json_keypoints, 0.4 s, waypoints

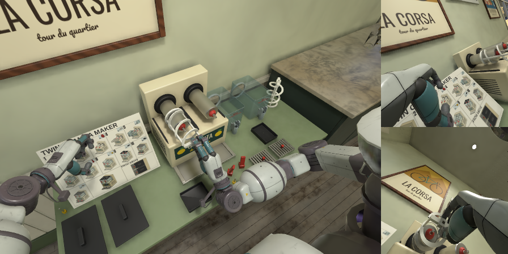R 575 54 252, 100 -1 5, -5 -1 100, 16, tips 21 40 153, 30 78 154, 6 74 154. L 724 427 263, 34 -39 -86, -73 46 -50, 28, tips 24 -24 133, 25 -92 135, 8 -54 92. Base. Camera 191 286 869, 58 -31 -75, -50 -86 -2
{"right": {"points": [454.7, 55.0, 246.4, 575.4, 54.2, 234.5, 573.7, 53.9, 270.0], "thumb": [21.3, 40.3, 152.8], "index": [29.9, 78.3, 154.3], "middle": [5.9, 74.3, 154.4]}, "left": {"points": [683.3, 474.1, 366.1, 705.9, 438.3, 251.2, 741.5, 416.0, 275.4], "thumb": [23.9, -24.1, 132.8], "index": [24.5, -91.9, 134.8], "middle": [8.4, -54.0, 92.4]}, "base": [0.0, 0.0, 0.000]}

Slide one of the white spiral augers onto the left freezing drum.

{"right": {"points": [505.0, 55.2, 246.6, 625.4, 54.2, 242.2, 624.4, 54.0, 262.9], "thumb": [25.3, 63.3, 144.8], "index": [29.4, 61.6, 148.5], "middle": [5.9, 65.3, 149.4]}, "left": {"points": [683.2, 474.2, 365.9, 705.6, 438.4, 251.0, 741.4, 416.0, 275.3], "thumb": [24.0, -24.2, 132.8], "index": [24.6, -91.7, 134.5], "middle": [8.4, -54.5, 92.0]}, "base": [-0.3, 0.0, 0.000]}
